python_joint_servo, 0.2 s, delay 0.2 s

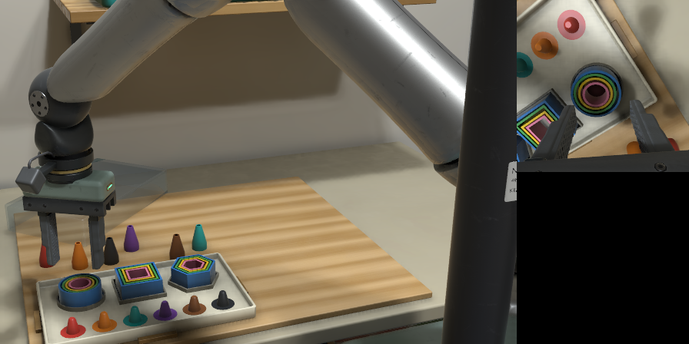R joints -61 40 -18 89 14 52 68, 419 434 80, 1 1 -100, 50 87 1, 53. Torso joints 515. Base. Camera -519 507 537, 88 -32 -35, -34 -94 0
arm.servo_j([-1.065, 0.704, -0.309, 1.559, 0.251, 0.911, 1.194])
arm.gripper.move(0.053)
torso.move(0.515)
base.move(0.000, 0.000, 0.000)

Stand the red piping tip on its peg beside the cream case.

arm.servo_j([-0.968, 0.849, -0.326, 1.239, 0.274, 1.089, 1.142])
arm.gripper.move(0.035)
